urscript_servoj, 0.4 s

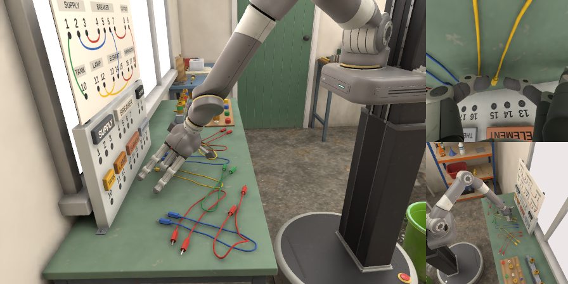R joints -38 60 -27 98 7 2 -43, 727 108 23, 50 -18 -85, 43 90 7, 22, tips 0 -24 158, 30 122 159, 0 21 160, -30 122 159. Torso joints 820. Camera 623 925 479, -5 -91 -41, -100 7 -4
servoj([-0.6602, 1.0449, -0.4765, 1.7175, 0.1250, 0.0330, -0.7528])
rq_move(219)
set_thumb([0.000, -0.024, 0.158])
set_index([0.030, 0.122, 0.159])
set_middle([0.000, 0.021, 0.160])
set_ring([-0.030, 0.122, 0.159])
set_torso([0.820])

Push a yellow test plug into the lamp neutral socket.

servoj([-0.5994, 1.0935, -0.4520, 1.6349, 0.1057, 0.0506, -0.7686])
set_index([0.030, 0.125, 0.157])
set_ring([-0.030, 0.125, 0.157])
